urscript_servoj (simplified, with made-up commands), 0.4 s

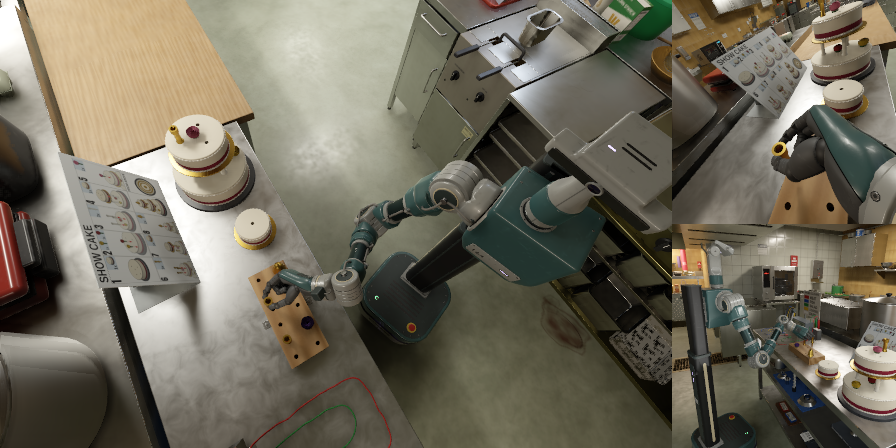R joints 7 24 -6 122 -32 -92 122, 528 -354 970, 82 -19 -54, -22 -98 0, 8, tips 15 29 124, 15 61 125, 7 44 68, -10 40 60, -21 39 55. Torso joints 709. Base. Camera 567 -174 1822, -35 -21 -91, -65 75 8
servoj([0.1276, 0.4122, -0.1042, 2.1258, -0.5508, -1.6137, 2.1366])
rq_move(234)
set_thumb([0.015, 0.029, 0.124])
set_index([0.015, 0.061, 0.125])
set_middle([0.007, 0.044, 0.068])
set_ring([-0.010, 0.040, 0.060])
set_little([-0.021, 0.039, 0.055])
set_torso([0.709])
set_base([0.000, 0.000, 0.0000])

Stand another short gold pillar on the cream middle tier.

servoj([0.0943, 0.5014, 0.0777, 2.2086, -0.4255, -1.6660, 2.0584])
rq_move(255)
set_thumb([0.016, 0.043, 0.121])
set_index([0.018, 0.048, 0.121])
set_middle([0.007, 0.044, 0.064])
set_ring([-0.010, 0.041, 0.058])
set_little([-0.021, 0.040, 0.052])
set_base([0.000, 0.000, -0.0001])
